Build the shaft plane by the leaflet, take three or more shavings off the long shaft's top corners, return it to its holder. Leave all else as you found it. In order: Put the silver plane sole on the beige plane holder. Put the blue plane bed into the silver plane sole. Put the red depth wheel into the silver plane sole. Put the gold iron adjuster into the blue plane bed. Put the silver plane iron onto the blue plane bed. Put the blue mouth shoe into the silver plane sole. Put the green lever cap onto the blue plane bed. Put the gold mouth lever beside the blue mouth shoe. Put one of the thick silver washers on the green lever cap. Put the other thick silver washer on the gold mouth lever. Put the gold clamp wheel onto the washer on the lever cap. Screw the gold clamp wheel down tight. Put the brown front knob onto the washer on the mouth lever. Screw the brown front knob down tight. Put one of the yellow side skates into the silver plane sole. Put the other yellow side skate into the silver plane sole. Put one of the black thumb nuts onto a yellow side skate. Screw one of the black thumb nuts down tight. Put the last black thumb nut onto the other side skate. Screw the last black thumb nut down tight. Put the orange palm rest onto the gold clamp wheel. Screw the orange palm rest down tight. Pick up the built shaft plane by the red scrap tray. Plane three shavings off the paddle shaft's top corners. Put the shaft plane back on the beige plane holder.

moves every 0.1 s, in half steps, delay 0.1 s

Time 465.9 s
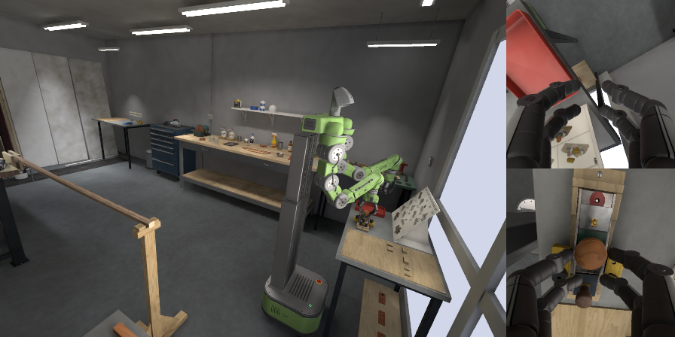C518 R707674581500600500593500464044t519471646i518530646m482522645r482478645e640640555 L773658644500600500589500546026t518521646i518479647m482479647r482521647e701622634

Rm500506501r500494501
R501498497500480500500i500499500
R505498497500446500500
R511498499500416500500
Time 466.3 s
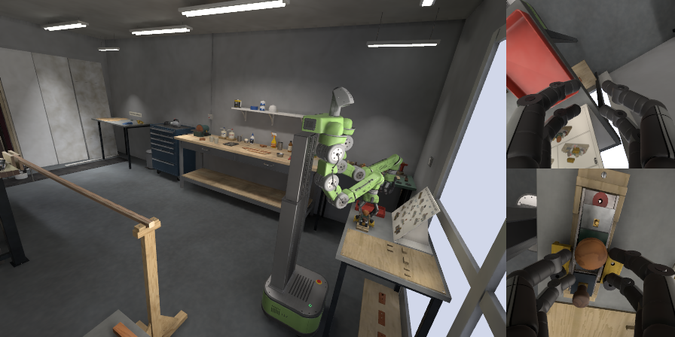C518 R707674581500600500597500476045t519469646i518531646m482529646r482471646e640639555 L772658644500600500589500546026t518521646i518479647m482479647r482521647e701622634

R512500500500398500500m500501500
R514500504500390500500
R513498506502388499500r500499500
R510498510502386499500
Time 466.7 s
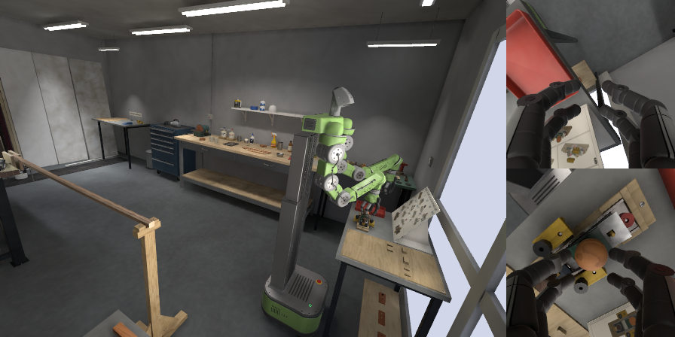C518 R711674582499600500586501551045t519469646i518530646m482530646r482470646e642637555 L773658644500600500589500546026t518521646i518479647m482479647r482521647e701622634

R507498512499386498500
R503498514499386498500
R502498515500388500500
R498498517500388500500
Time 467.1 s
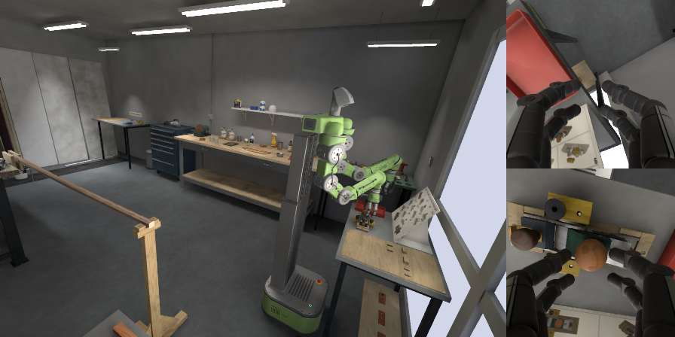C518 R713674584500600499518501598045t519469646i518530646m482530646r482470646e644633556 L772658644500600500589500546026t518521646i518479647m482479647r482521647e701622634

R494498517502386499500
R490500515502386499500
R486498512500388500500
R483498510500386500500
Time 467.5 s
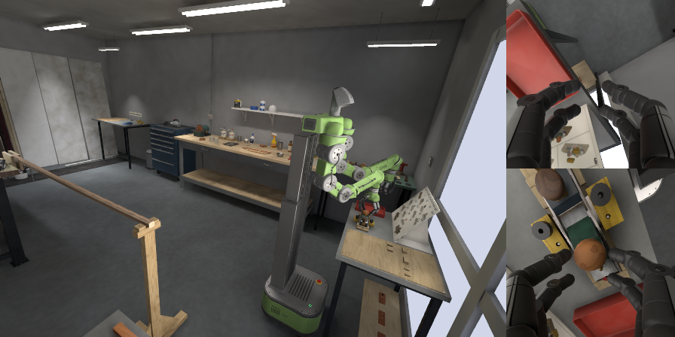C518 R712674588500600500437500577045t519469646i518530646m482530646r482470646e644631557 L773658644499600500589500546026t518521646i518479647m482479647r482521647e701622634

R483498507500386500500
R481500504500386500500
R480500502500388500500
R480498498500388500500
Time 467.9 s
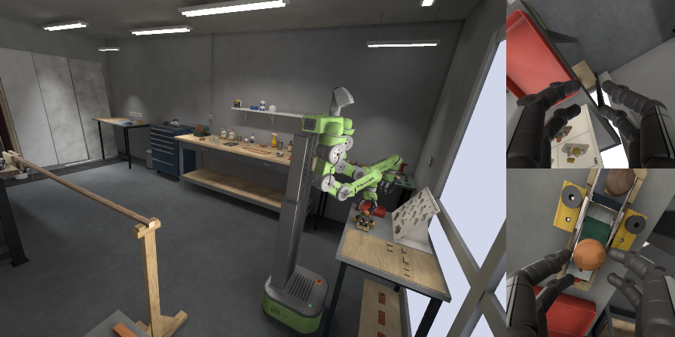C518 R709674590500600500400500502045t519469646i518530646m482530646r482470646e641628557 L772658644499600500589501546026t518521646i518479647m482479647r482521647e701622634

R480498493502386499500
R482498489502386499500
R486498487500386500500
R489498485500388500500
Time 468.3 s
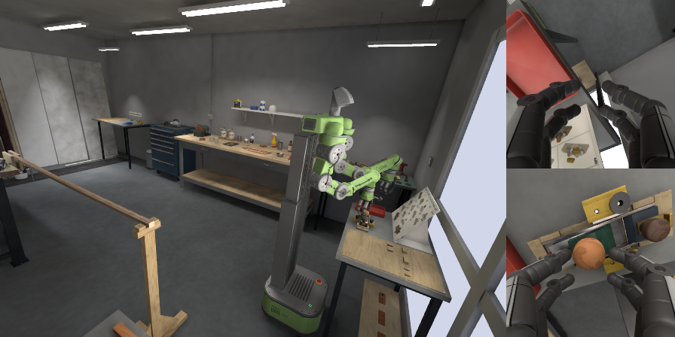C518 R705674588500600500434500425045t519469646i518530646m482530646r482470646e637626555 L772658644499600500589501546026t518521646i518479647m482479647r482521647e701622634

R491500484500388500500
R495500482500386500500
R498500480500386500500
R502498483500394500500
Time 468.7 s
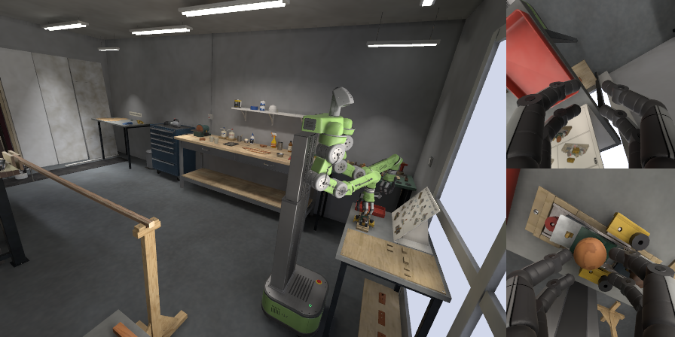C518 R704674585500600500514500401045t519469646i518530646m482530646r482470646e634622554 L772658644499600500589501546026t518521646i518479647m482479647r482521647e701622634

R504498486500404500500
R504498491500432500500
R500498496502470499500
hold
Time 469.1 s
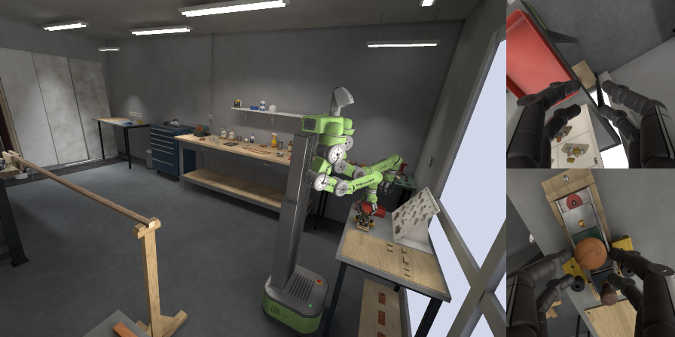C518 R705674582499600500567500426045t519469646i518530646m482530646r482470646e635619553 L772658644500600500589500546026t518521646i518479647m482479647r482521647e701622634

R497498499499500498500
hold
R497500499500500500500
Rt500505500i500495500m500496500r500504500
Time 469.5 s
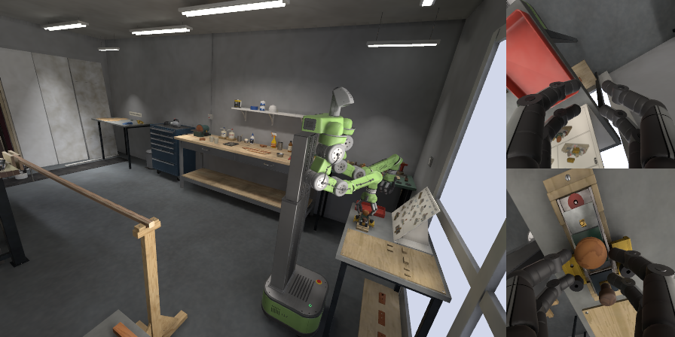C518 R705674582500600500568500427045t519469646i518530646m482530646r482470646e634619553 L772658644500600500589500546026t518521646i518479647m482479647r482521647e701622634

Rt500509500
Rt500504500
Ri500500501m500496500r500504500
Rt500498500r500504500
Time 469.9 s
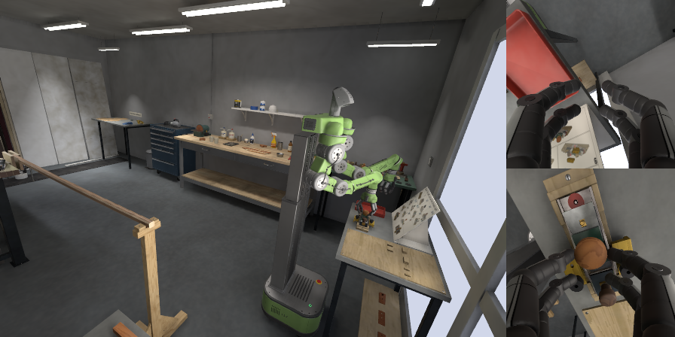C518 R705674582500600500568500427037t519474646i518527647m482526646r482473646e634619553 L772658644500600500589500546026t518521646i518479647m482479647r482521647e701622634

Rm500496501
Rt500501500i500497499m500499500r500501500
Rt500506499i500491498m500495499r500505499
R497498499t500508498i500487496m500492497r500508497
Rr500508498
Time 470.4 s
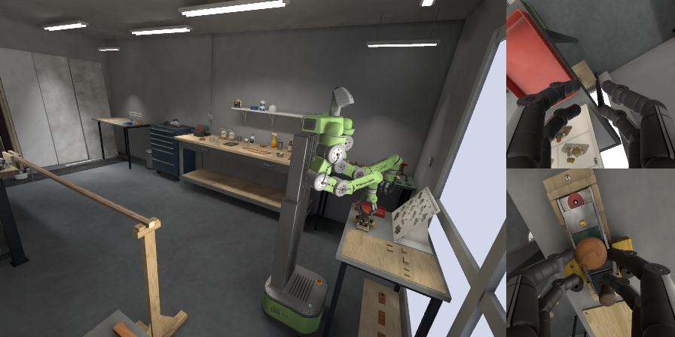C518 R705674582500600500568500427037t519474646i518527647m482523646r482477646e634619553 L772658644499600500589500546026t518521646i518479647m482479647r482521647e701622634

R497498502500518500500t500508499i500488497m500494499r500506499
R492496507500552500500t500508498
R493496511499580498500m500498500
R492498514499598498500
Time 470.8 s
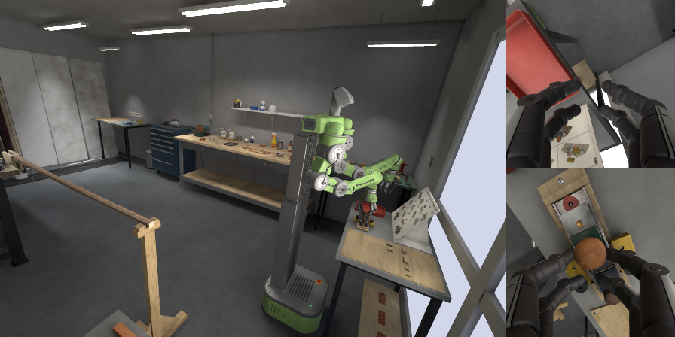C518 R705674583499600500554500416035t518475647i518526647m482515644r482485644e634620553 L772658644500600500589500546026t518521646i518479647m482479647r482521647e701622634

R495498515500606500500
R500498516500610500500
R502498515500610500500
R505498513500610500500
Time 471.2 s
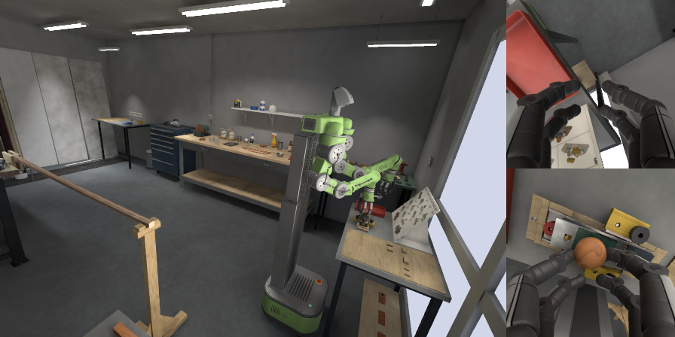C518 R704674586499600500479500402035t518475647i518526647m482514644r482486644e635623554 L772658644500600500589500546026t518521646i518479647m482479647r482521647e701622634

R509498511499610498500
R509498508499608498500
R510498506500602500500
R510498501500592500500
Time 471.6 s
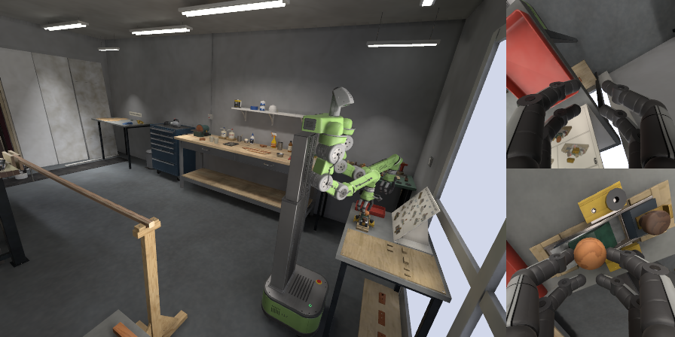C518 R706674589500600500414500449034t518475647i518525647m482514644r482486644e638627556 L773658644500600500589500546026t518521646i518479647m482479647r482521647e701622634

R507498500500566500500
R502498499500532500500
hold
Rt500506499i500492498m500503501r500497501
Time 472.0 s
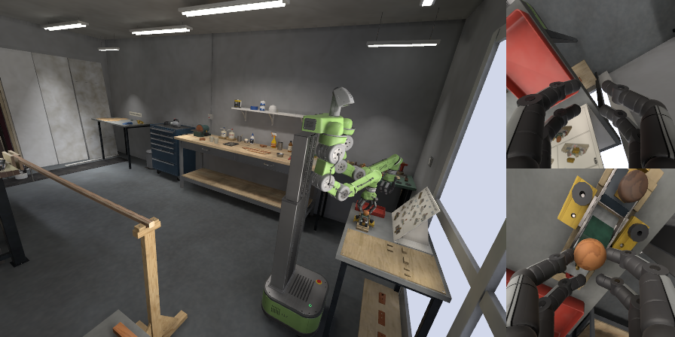C518 R709674590499600500400499496035t518475646i518525647m482514644r482486644e641628557 L773658644500600500589500546026t518521646i518479647m482479647r482521647e701622634

Rt500507498m500502500r500498500
Rt500514496i500481494m500492497r500508497
Rt500523491i500468487m500478490r500522490
Rt500529487i500460480m500472484r500528484
Rm500479488r500521488
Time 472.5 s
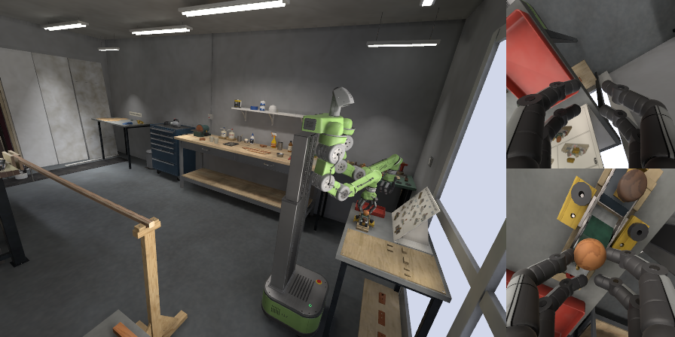C518 R709674590499600500400499496033t518475646i518525647m482508641r482492642e641628557 L773658644499600500589500546026t518521646i518479647m482479647r482521647e701622634

R497498499499508498500t500530486i500459478m500481488r500519488
R498496501499520498500i500460479m500481489r500519489
R501496502500532500500
R503496501502540499500
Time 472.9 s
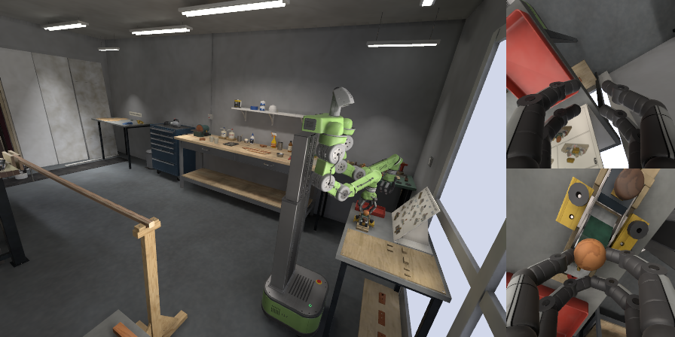C518 R709674590500600500400500503031t518476646i518524646m482505640r482495640e641628557 L773658644499600500589501546026t518521646i518479647m482479647r482521647e701622634

R502496499502544499500
R503496498500546500500
R502496496500544500500
R501494497499540498500
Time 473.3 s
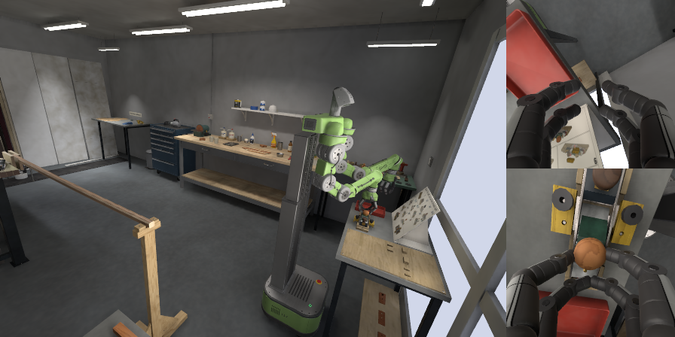C518 R710674590500600501406499534031t518477646i518523646m482505640r482495640e642630558 L773658644499600500589501546026t518521646i518479647m482479647r482521647e701622634

R499496498499530498500
hold
hold
hold
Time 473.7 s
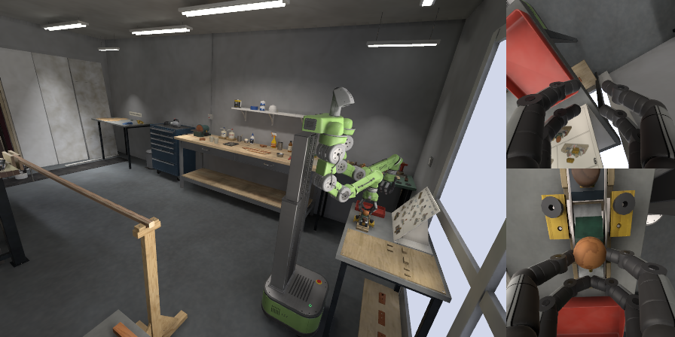C518 R711674590500600500414500552030t517477646i518523646m482505640r482495640e643630558 L773658644499600500589501546026t518521646i518479647m482479647r482521647e701622634

R496494498500516500500
R500494496500528500500i499461480
R499494494500532500500i499461480
R499494494498532501500i498461480
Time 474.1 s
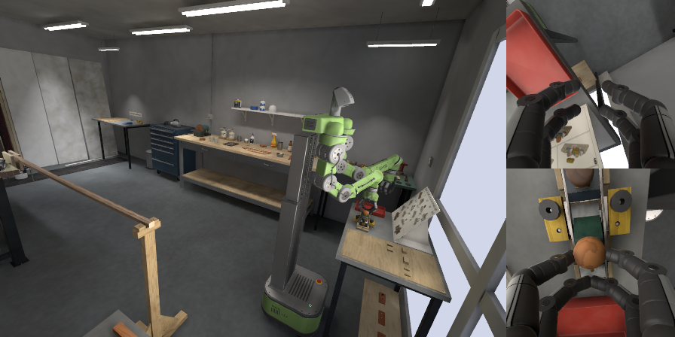C518 R712674590500600501419500559030t517477646i518523646m482505640r482495640e643631558 L773658644499600500589501546026t518521646i518479647m482479647r482521647e701622634

R497496495498522501500t502529487i498461480
Ri498461480
Ri498461480
Ri498461480
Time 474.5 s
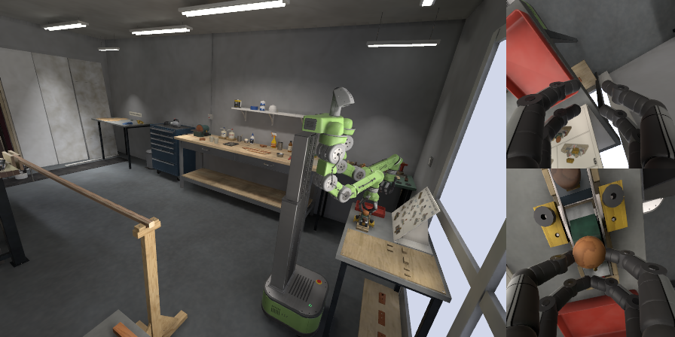C518 R712674589500600500427499569031t516476646i518523646m482505640r482495640e644631558 L773658644499600500589501546026t518521646i518479647m482479647r482521647e701622634

Rt502522491i498469487m500485492r500515492
Rt501508498i499489497m500495498r500505498
Rt500499500i500501500m500501500r500499500
Rt500499500m500501500r500499500
Rt500499500i500501500m500501500r500499500
Rt500499500i500501500m500502500r500498500
